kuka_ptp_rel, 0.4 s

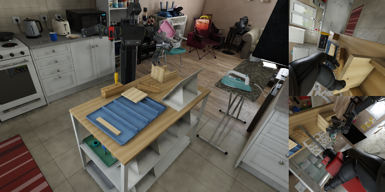R joints 137 96 -113 127 -67 27 76, 488 -288 1218, 100 5 -4, -5 99 -10, 31, tips 13 -3 105, 21 44 100, 4 38 100, -12 40 99, -24 48 90. L joints 60 39 -53 102 55 -65 -25, 603 129 966, 46 20 -87, -40 92 0, 40, tips 13 -13 104, 20 -66 105, 5 -66 105, -8 -34 55, -18 -33 50. Torso joints 690. Base. Camera 2029 -510 1646, -77 29 -57, 30 95 7

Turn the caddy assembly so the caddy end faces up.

R: PTP_REL {A1 0.01, A2 0.05, A3 0.01, A4 0.03, A5 0.01, A6 0.03, A7 -0.01}
R: GRIP(16.6)
L: PTP_REL {A1 -1.68, A2 -0.74, A3 -0.63, A4 -3.68, A5 -0.97, A6 3.46, A7 -2.36}
L: GRIP(40.1)
